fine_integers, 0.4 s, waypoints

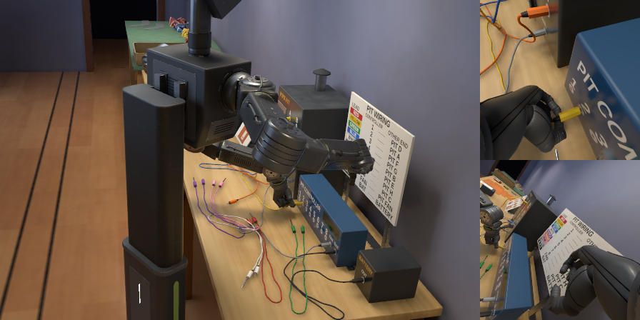R 300 -401 346, 31 14 -94, 85 40 34, 13, tips 14 21 91, 14 58 92, 6 37 62, -8 34 56, -18 33 50. L 469 -67 32, 18 -67 -72, -42 -71 57, 0, tips 11 -35 89, 17 -43 91, 6 -37 55, -8 -35 50, -18 -34 45. Base. Camera -869 -1113 994, 64 64 -42, 73 -69 5
29957,-40091,34560,15716,24670,4327,1314,1431,2129,9082,1439,5754,9157,551,3651,6212,-833,3376,5567,-1783,3278,5027,46872,-6733,3205,23732,-4388,4147,0,1146,-3518,8933,1655,-4332,9071,568,-3652,5501,-825,-3482,4972,-1814,-3379,4503,0,0,0

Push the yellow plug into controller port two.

29995,-40133,34532,15702,24657,4282,1321,1440,2169,9083,1441,5699,9153,549,3666,6131,-838,3380,5469,-1764,3320,4977,47391,-7110,3697,23686,-4470,4230,409,1688,-2649,9089,1431,-5242,9185,476,-3703,6528,-831,-3393,5555,-1764,-3318,4862,-12,-42,2
